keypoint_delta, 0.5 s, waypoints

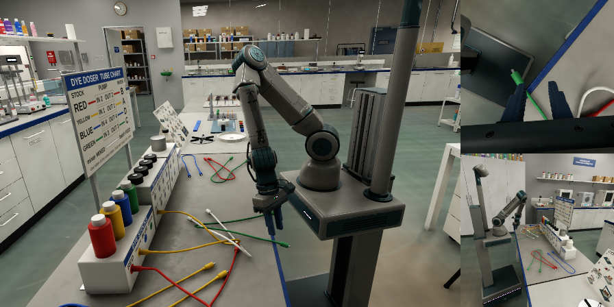R 126 521 708, 17 97 -18, -72 0 -69, 30. Base. Camera 599, -1 35 94, 100 3 0

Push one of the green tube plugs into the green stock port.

R499513514535484534589484514 B500500500
